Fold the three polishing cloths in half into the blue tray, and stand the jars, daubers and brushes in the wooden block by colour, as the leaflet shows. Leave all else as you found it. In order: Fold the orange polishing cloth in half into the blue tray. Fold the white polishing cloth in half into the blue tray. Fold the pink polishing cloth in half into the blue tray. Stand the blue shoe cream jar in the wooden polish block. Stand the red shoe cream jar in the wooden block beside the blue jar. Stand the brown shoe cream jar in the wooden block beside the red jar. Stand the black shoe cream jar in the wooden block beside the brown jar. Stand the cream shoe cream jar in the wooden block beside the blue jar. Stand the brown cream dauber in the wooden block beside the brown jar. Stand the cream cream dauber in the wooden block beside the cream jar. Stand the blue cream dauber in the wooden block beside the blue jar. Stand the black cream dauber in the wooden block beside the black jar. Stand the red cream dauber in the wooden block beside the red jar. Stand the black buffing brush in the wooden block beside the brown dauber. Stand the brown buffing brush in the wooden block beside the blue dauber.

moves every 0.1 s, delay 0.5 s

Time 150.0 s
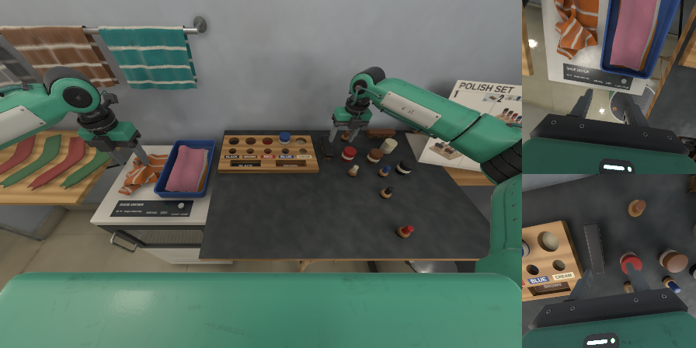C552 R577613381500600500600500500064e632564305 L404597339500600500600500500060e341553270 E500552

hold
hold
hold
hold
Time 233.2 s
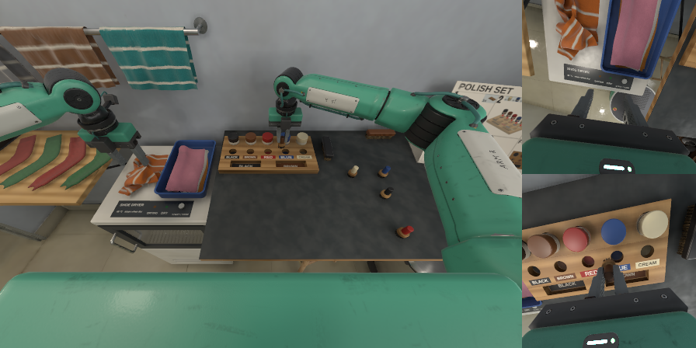C552 R517614382500600500600500499016e596557330 L404598338500600500600500500058e342544268 E500552

R476503499
R478503499
R481503499
R485503499
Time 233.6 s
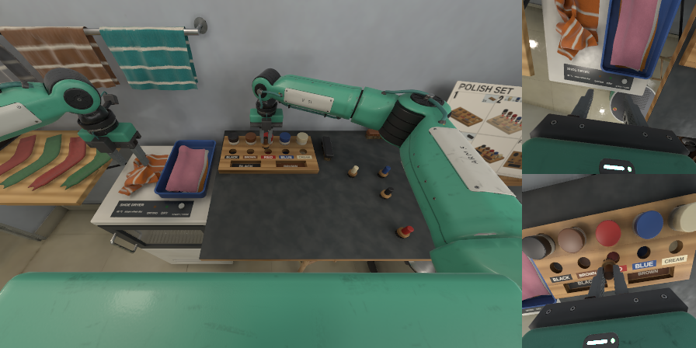C552 R501615382500600500600500499016e583557333 L404598338500600500600500500058e342544268 E500552

R489502499
R495500500
R499499499
hold
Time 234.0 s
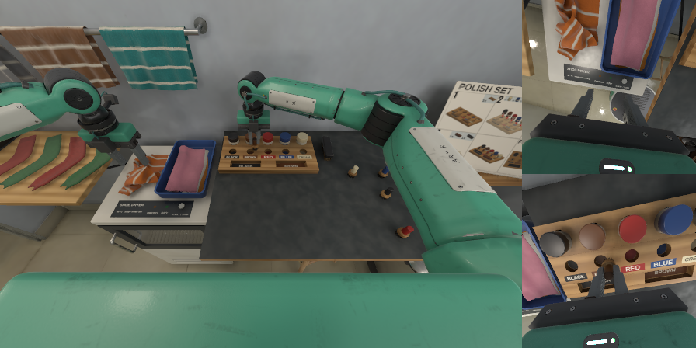C552 R491616382500600500600500499016e573558335 L404598338500600500600500500058e342544268 E500552

hold
hold
hold
R502499499
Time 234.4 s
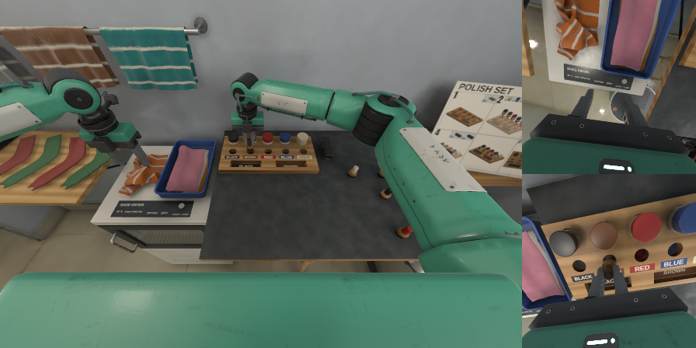C552 R487617382500600500600500499016e568559336 L404598338500600500600500500058e342544268 E500552

hold
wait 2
R501500499
R501502499
R501503499
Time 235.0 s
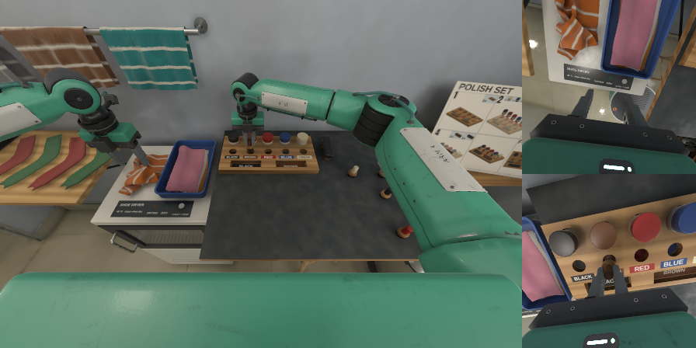C552 R487617382500600500600500499016e568559336 L404598338500600500600500500058e342544268 E500552

R501503499
R502504499
R502504498
R501504498
R501504499
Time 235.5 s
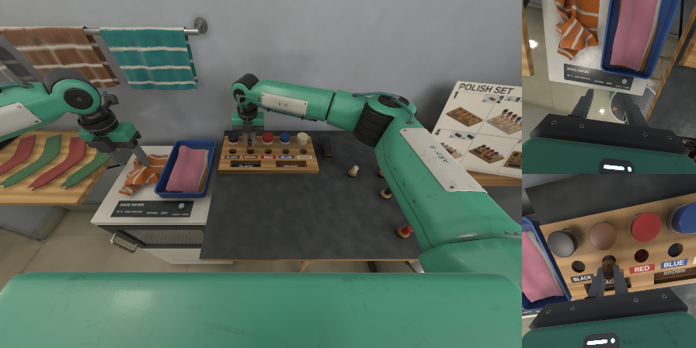C552 R487618382500600500600500499016e568559336 L404598338500600500600500500058e342544268 E500552

R501503499
R501502499
hold
hold
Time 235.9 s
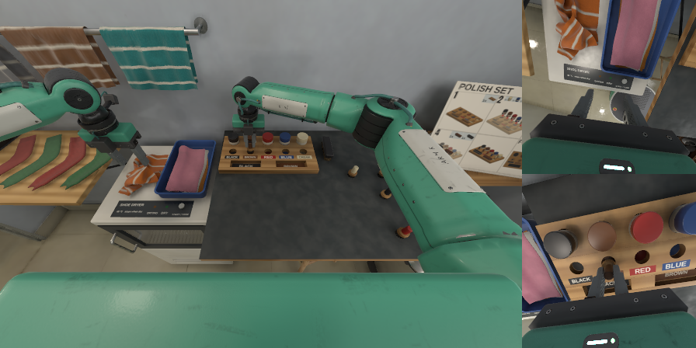C552 R487620382500600500600500499016e568561335 L404598338500600500600500500058e342544268 E500552

hold
R501500499
R501501499
R501502499
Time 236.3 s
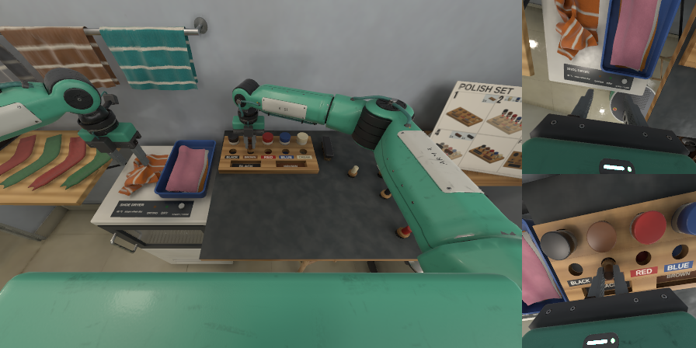C552 R487622382500600500600500499016e568561335 L404598338500600500600500500058e342544268 E500552

R501503499
R501503499
R501502499
R501502499
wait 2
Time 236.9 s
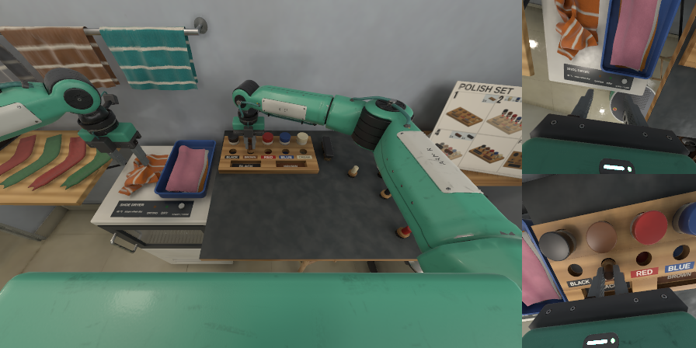C552 R487623382500600500600500499016e568562335 L404598338500600500600500500058e342544268 E500552

hold
R501500499500500500519
hold
hold
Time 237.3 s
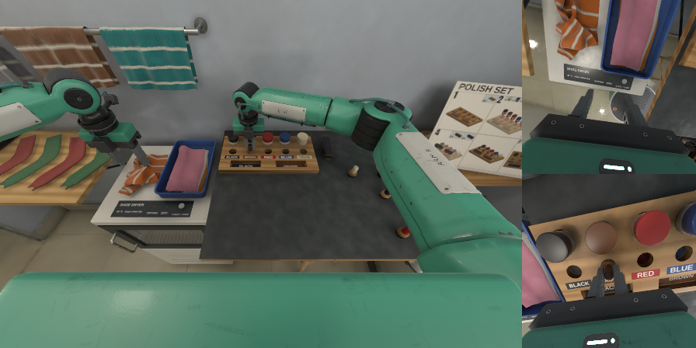C552 R487624382500600500600500499016e568563335 L404598338500600500600500500058e342544268 E500552

hold
hold
hold
R501492498
R501486499
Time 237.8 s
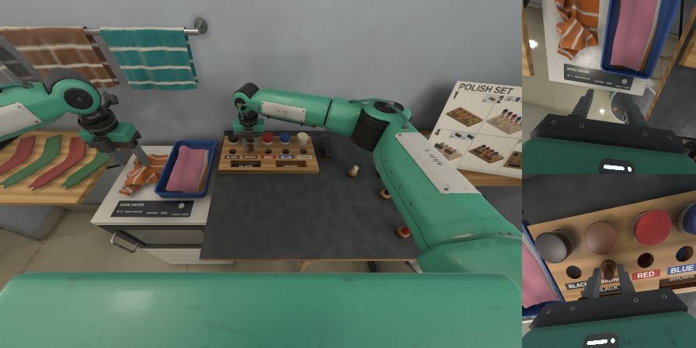C552 R487625382500600500600500499035e568563335 L404598338500600500600500500058e342544268 E500552

R501482499
R502482498
R507484497
R515487496500500500503
R530488492
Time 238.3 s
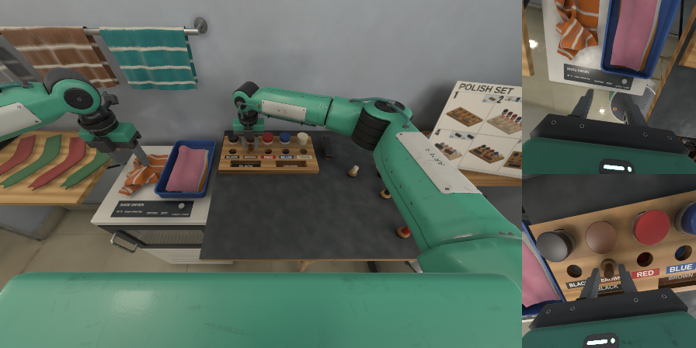C552 R487623382500600500600500499035e568562335 L404598338500600500600500500058e342544268 E500552

R543490488
R547494487
R546496487
R544498487
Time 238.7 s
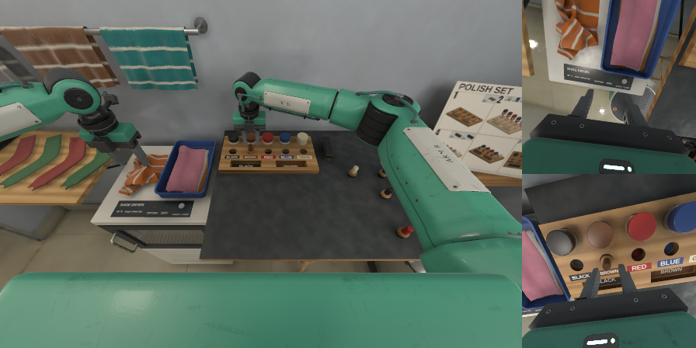C552 R489616382500600500600500499037e570559335 L404598338500600500600500500058e342544268 E500552

R542499487
R543499487
R545499487
R545500487
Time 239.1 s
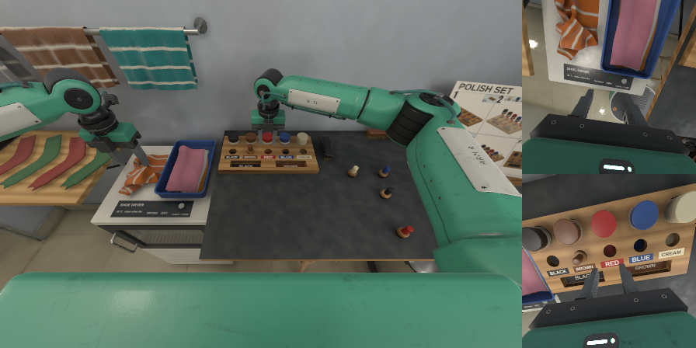C552 R507613377500600500600500499038e586557333 L404598338500600500600500500058e342544268 E500552

R543500487
R543499487e533498478
R543499487e533496476
R542499487
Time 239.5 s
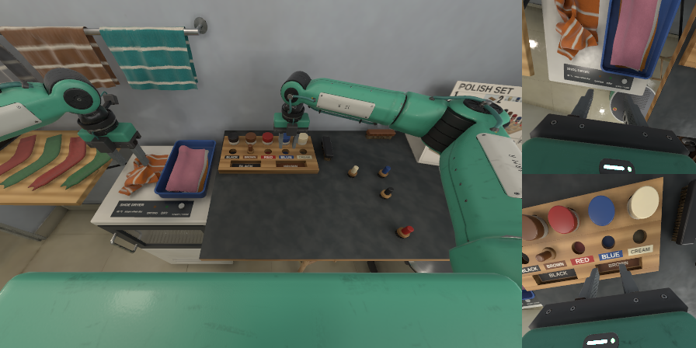C552 R525612372500600501600500499038e604557326 L404598338500600500600500500058e342544268 E500552

R540499488
R538498489
R536500489
R533500490
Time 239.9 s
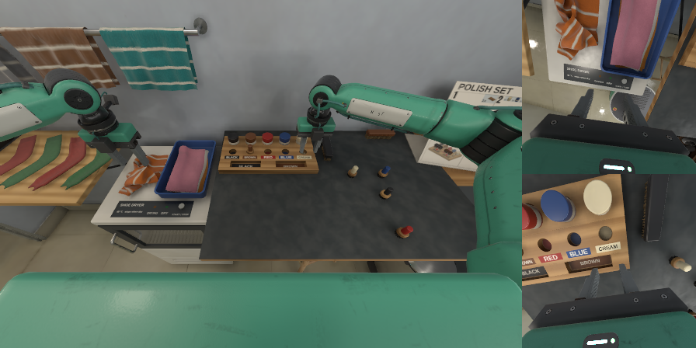C552 R542613367500600500600500499038e620557316 L404598338500600500600500500058e341544268 E500552

R531500490
R530501491
R529503491
R527505492
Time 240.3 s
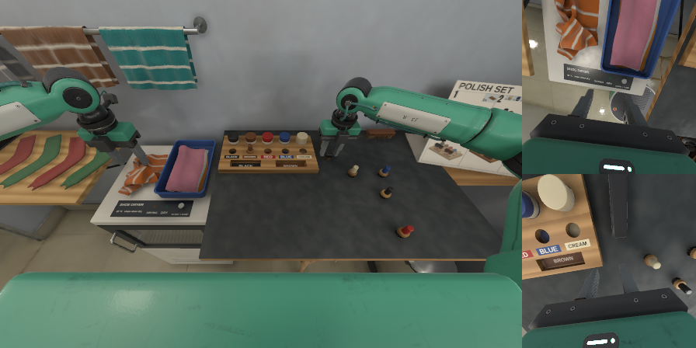C552 R561612362500600500600500499038e633556305 L404597339500600501600500500058e341544268 E500552

R525506492
R521506493
R515504494
R508502497
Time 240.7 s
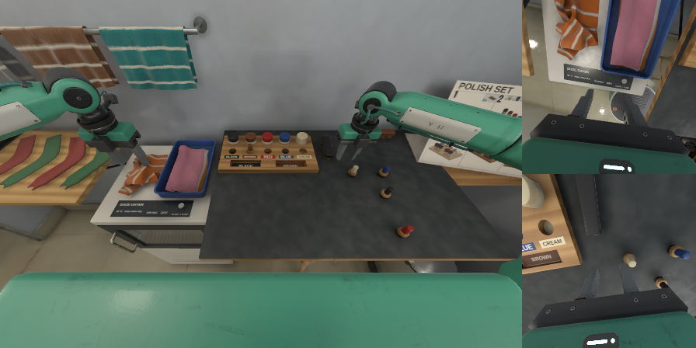C552 R575613358500600500600500499038e641556295 L404597339500600500600500500058e341544269 E500552

hold
hold
R500499499
hold
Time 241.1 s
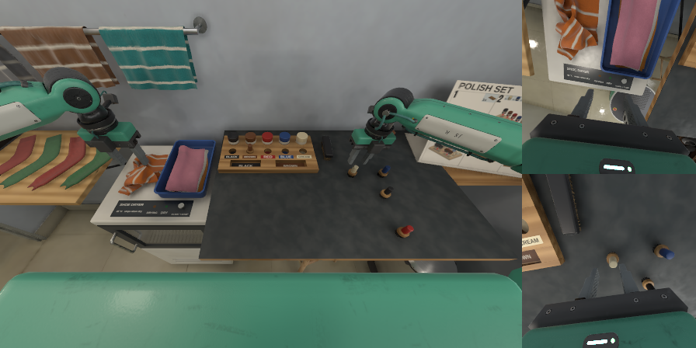C552 R584616355500600500600500499038e647557287 L404597339500600500600500500058e341544269 E500552

R500502499e499498502
R500505499e499497502
R500508499e499501502
R501510499
R501510499
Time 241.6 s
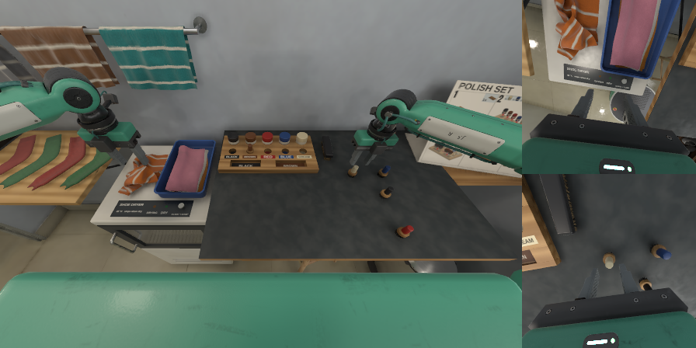C552 R586616355500600500600500499038e648557285 L404597339500600500600500500058e341544269 E500552

R501510499500500500497
R500510499
R500509499
R500507498
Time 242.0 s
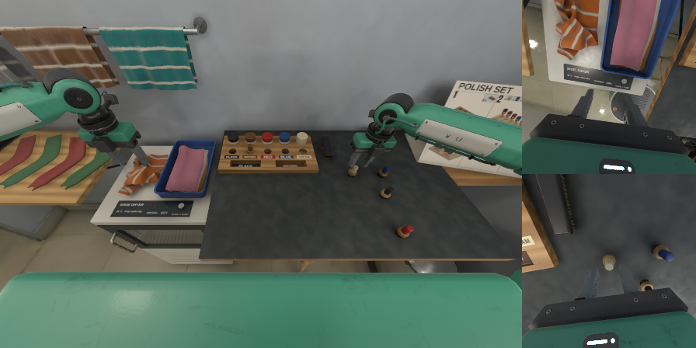C552 R586618355500600500600500499038e648557285 L404597339500600500600500500058e341544269 E500552

R501505499
R501503499
hold
hold
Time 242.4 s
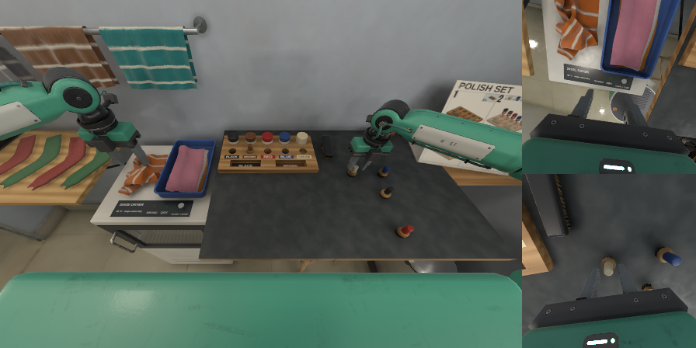C552 R586624355500600500600500499035e647559286 L404597339500600500600500500058e341544269 E500552

hold
hold
hold
R499499499
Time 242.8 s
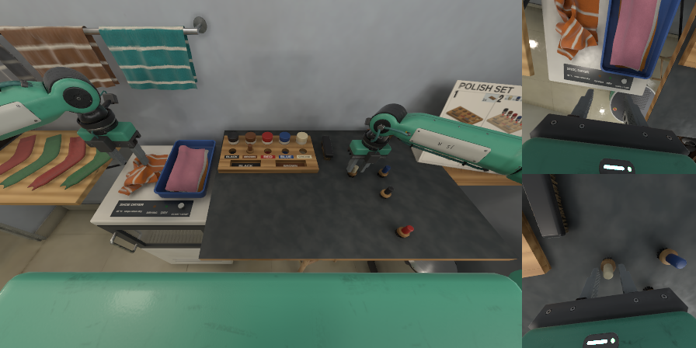C552 R586626355500600500600500499035e647560286 L404597339500600500600500500058e341544269 E500552

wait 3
R500499499500500500495
hold
R500499499501500500495
hold
R500500499500500500495
hold
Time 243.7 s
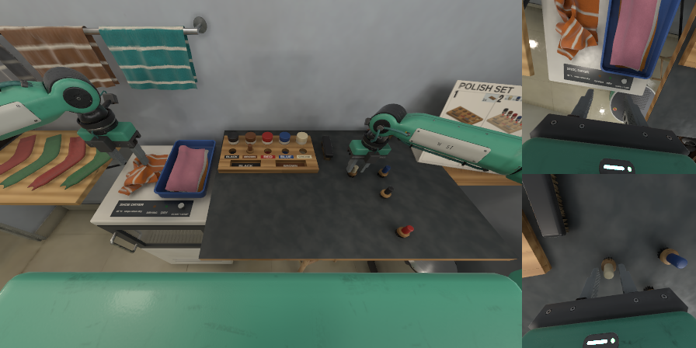C552 R586626355500600500600500499035e647560286 L404597339500600500600500500058e341544269 E500552

R500499499500500500495
hold
R500499499500500500495
hold
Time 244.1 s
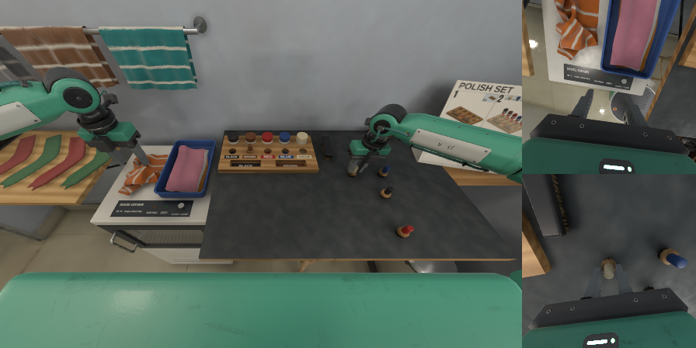C552 R586626355500600501600500499025e647560285 L404597339500600500600500500058e341544269 E500552

hold
hold
R500493499
R500487499
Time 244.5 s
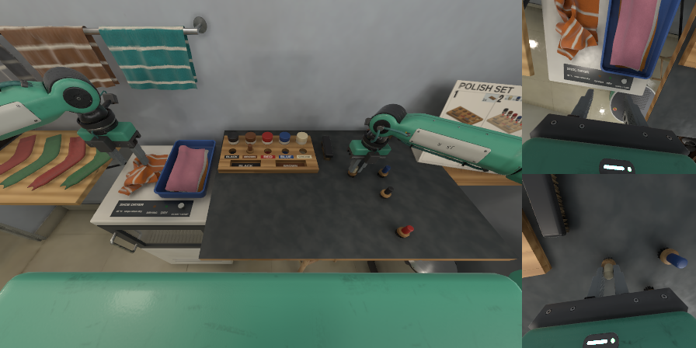C552 R586626355500600500600500499017e647560286 L404597339500600500600500500058e341544269 E500552

R499483499
R498482499
R496483500
R493485502
R481487508
R468488515
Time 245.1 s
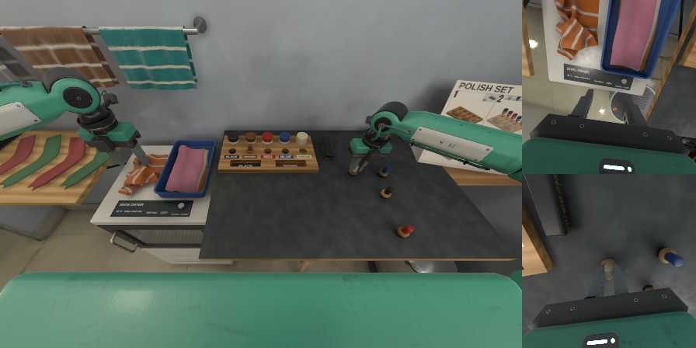C552 R586623355500600500600500499017e647559285 L404597339500600500600500500058e341544269 E500552

R462492519
R460495520e473498535
R461498521e472496534
R463499522
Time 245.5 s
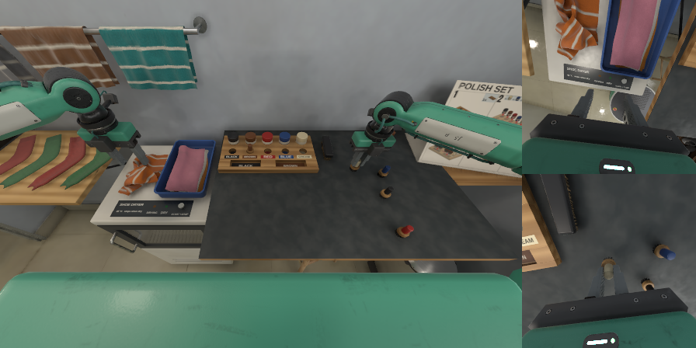C552 R584616355500600500600500499017e647557287 L404597339500600500600500500058e341544269 E500552

R465500523
R466501523
R472502520
R478502516
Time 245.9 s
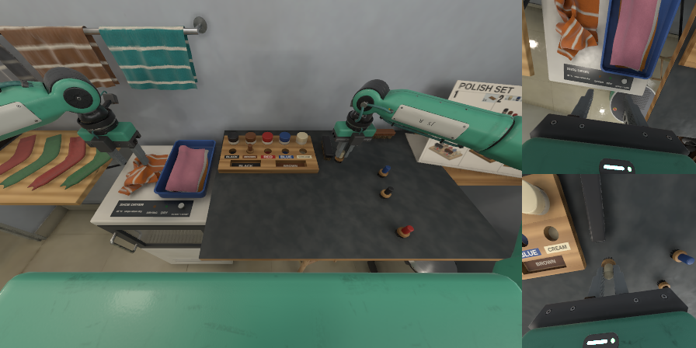C552 R569613363501600500600499499017e637557300 L404598339500600500600500500058e341544268 E500552

R483504513
R486506511
R490506508
R493505506
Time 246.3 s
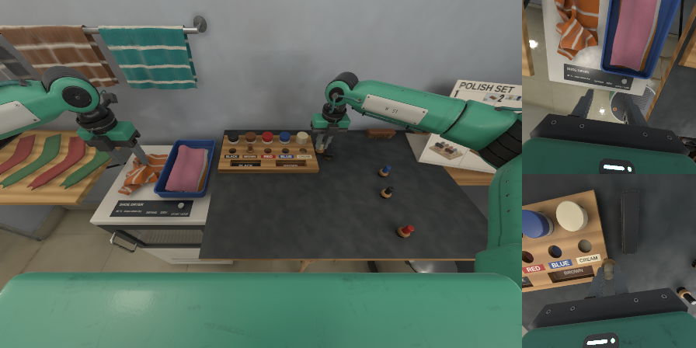C552 R553613373501600500600499499017e624556313 L404597339500600501600500500058e341544268 E500552

hold
R500500500
hold
hold
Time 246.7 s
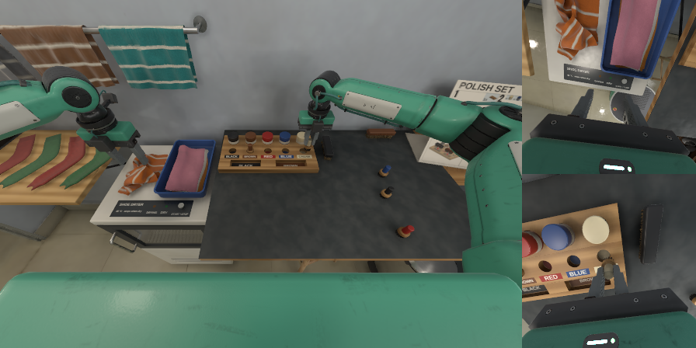C552 R545615379500600500600500499017e615557320 L404597338500600500600500500058e341544268 E500552

R501501499
R501503499
R501504499
R501505499
R500505499
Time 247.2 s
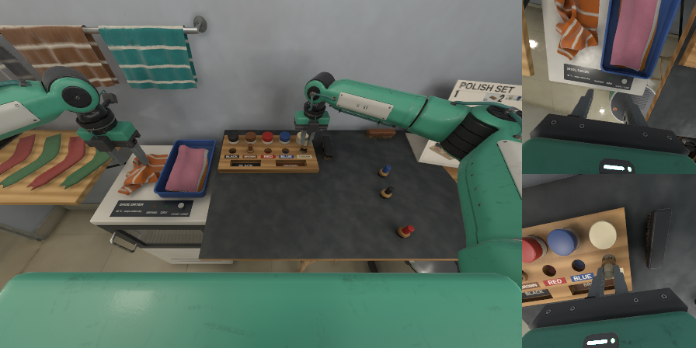C552 R542617382500600500600500499017e613558321 L404597338500600500600500500058e341544268 E500552

R500505499
R501505499
R501506498
R501506498
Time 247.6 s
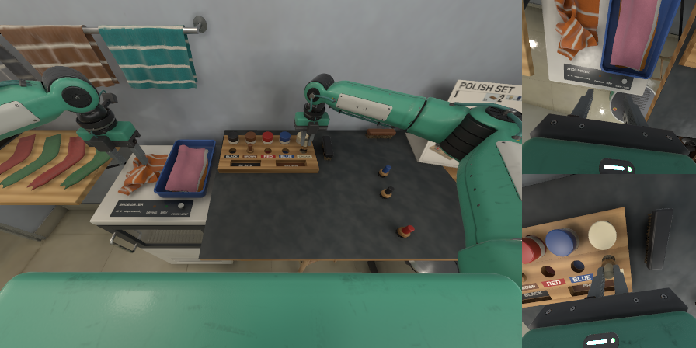C552 R542618382500600500600500499017e613558321 L404597338500600500600500500058e341544268 E500552

R501506499
R501505499
R501503499
R500501499
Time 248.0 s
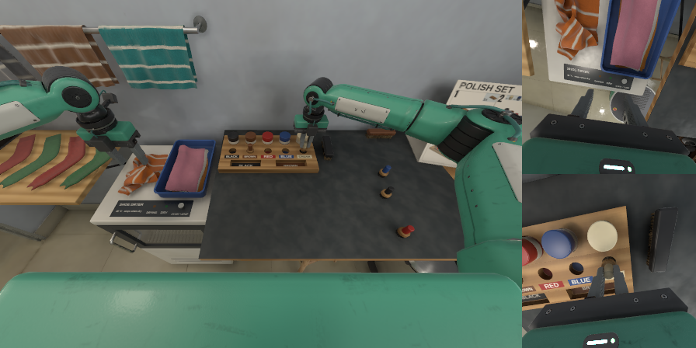C552 R542621382500600500600500499017e613560321 L404597338500600500600500500058e342544268 E500552

hold
hold
R501501499500500501519
hold
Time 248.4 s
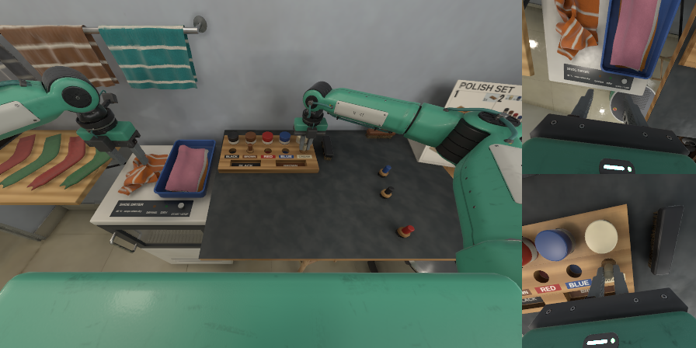C552 R542623382500600500600500499017e613561321 L404597338500600500600500500058e341544268 E500552

hold
R500499499
hold
hold
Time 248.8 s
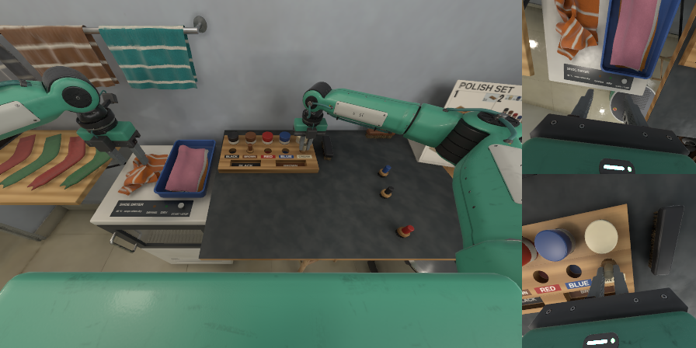C552 R542624382500600500600500499017e613561321 L404597339500600500600500500058e341544268 E500552

hold
R501493499
R501486499
R501482499
R502482499
R507484497
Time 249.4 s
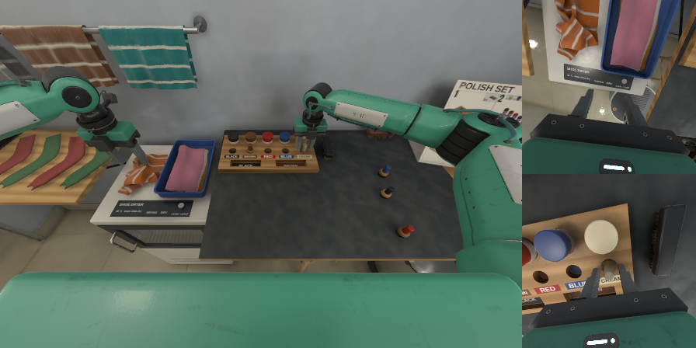C552 R542624382500600500600500499036e613561321 L404597338500600500600500500058e342544268 E500552

R515487493500500500503
R530490487
R543491483
R547494482
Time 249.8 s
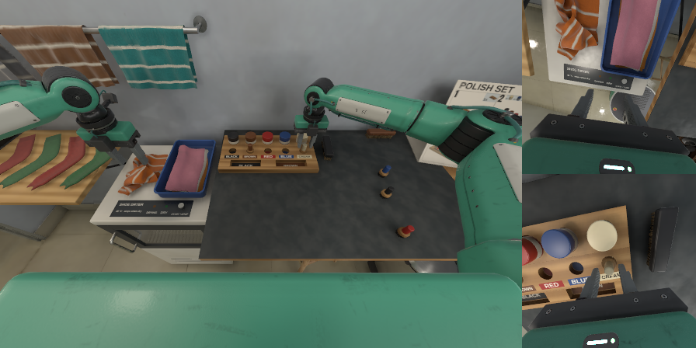C552 R542619382500600500600500499036e613559321 L404597338500600500600500500058e341544268 E500552

R545497482e531495473
R542499482
R542499483
R543499483
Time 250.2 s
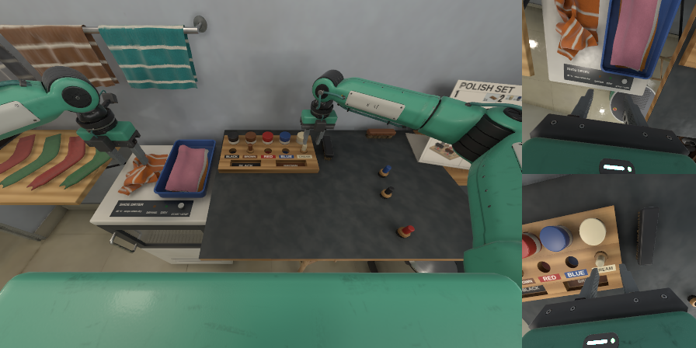C552 R547614380500600500600500499039e620557317 L404597338500600500600500500058e342544268 E500552

R543499483
R541499483
R540499484
R537499486
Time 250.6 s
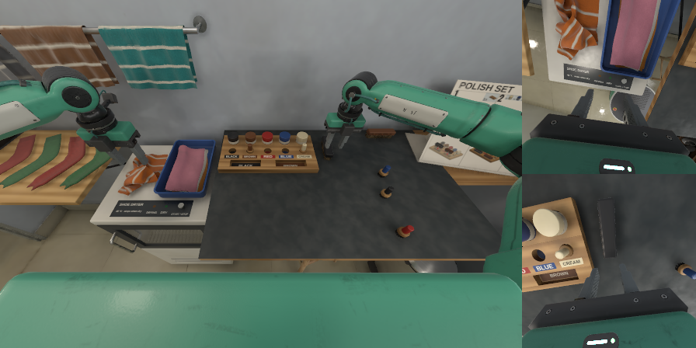C552 R569612372500600501600500499039e634555304 L404597339500600500600500500058e341544268 E500552

R534500487
R531501488
R529502489e509496482
R526503490e507497484
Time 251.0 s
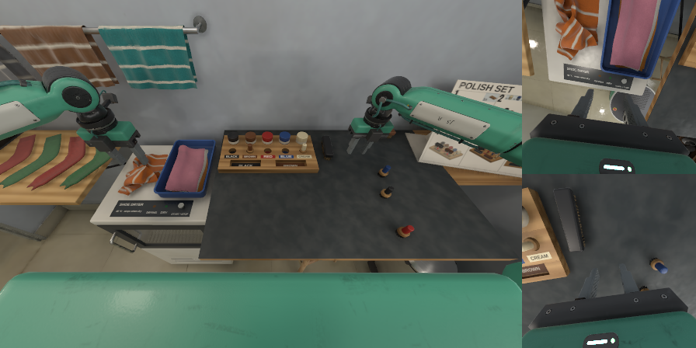C552 R587612365500600500600500499039e644556291 L404597339500600500600500500058e341544268 E500552

R525505490
R520506492
R515504494
R508502496
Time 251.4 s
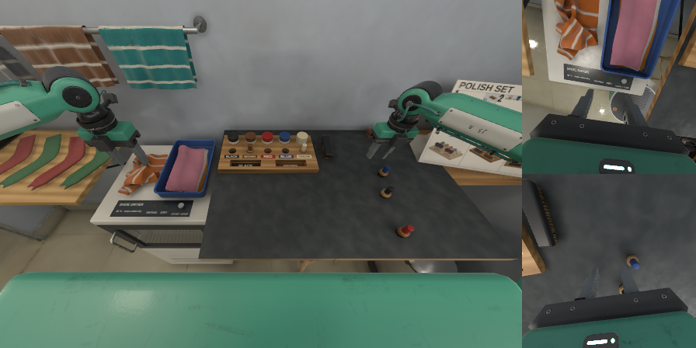C552 R602613359500600500600500499039e651556279 L404597339500600500600500500058e341544269 E500552

hold
hold
hold
hold
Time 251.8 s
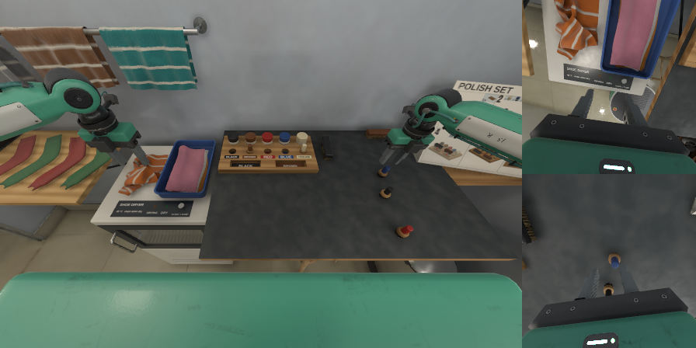C552 R612615356500600500600500499039e654556271 L404597339500600500600500500058e341544269 E500552

R500502499
R500505499
R500508499
R500509499
R500510499
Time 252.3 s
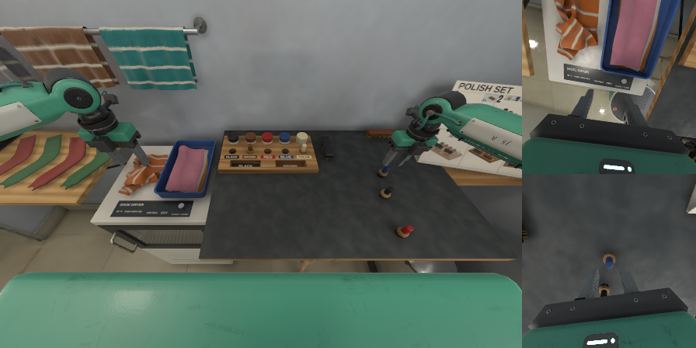C552 R615616355500600500600500499039e655556270 L404597339500600500600500500058e341544269 E500552

R500511499500500500497
R500510499
R500509499
R500507499
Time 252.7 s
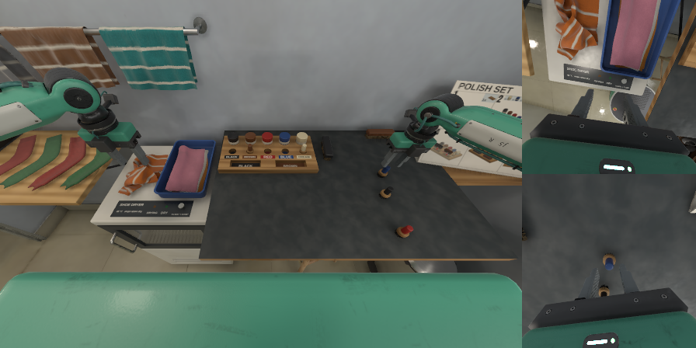C552 R615619355500600500600500499039e654557270 L404597339500600500600500500058e341544269 E500552

R500505499
R500502499
hold
hold
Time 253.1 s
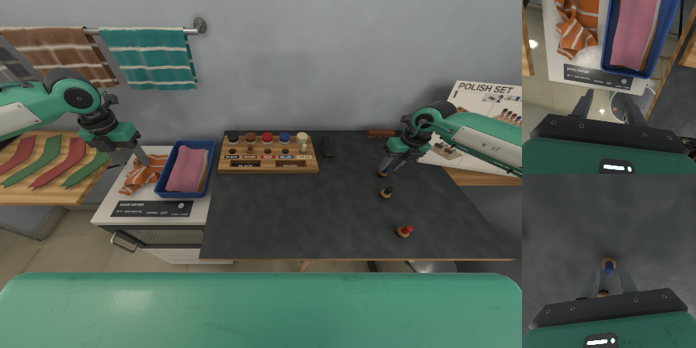C552 R615624355500600500600500499036e654558270 L404597339500600500600500500058e341544269 E500552

R500499499500500500495
hold
R500499499500500500495
hold
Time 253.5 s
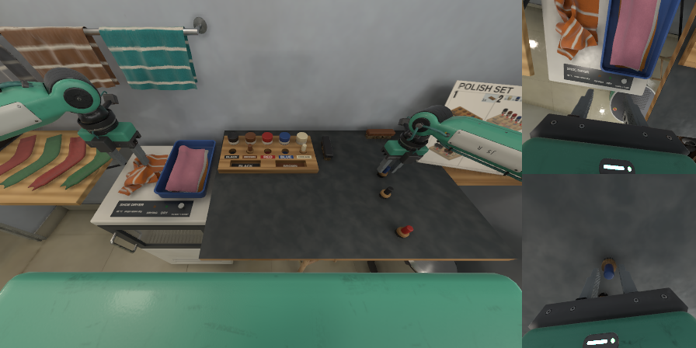C552 R615626355500600500600500499036e654559271 L404597339500600500600500500058e341544269 E500552

R500499499500500500495
hold
R499499499501500500495
hold
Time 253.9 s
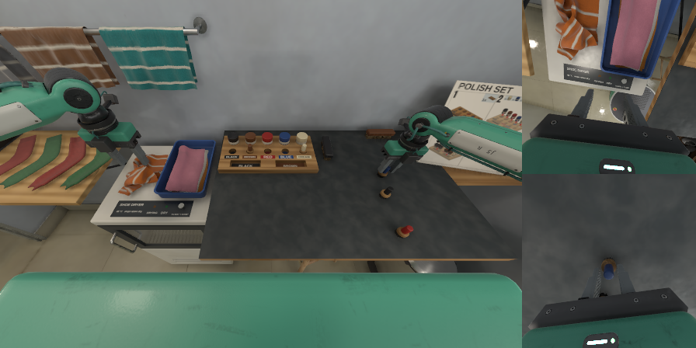C552 R615626355500600500600500499027e654559271 L404597339500600500600500500058e341544269 E500552

R500499499500500500495
hold
R500499499500500500495
hold
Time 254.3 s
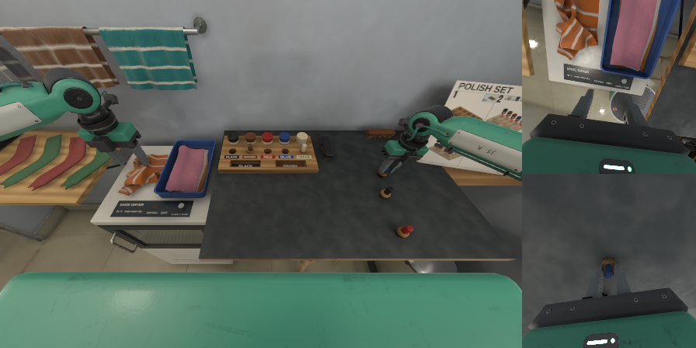C552 R615626355500600500600500499017e654559271 L404597339500600500600500500058e341544269 E500552

hold
R499492499
R499485499
R499481499
R498481499
R493483500
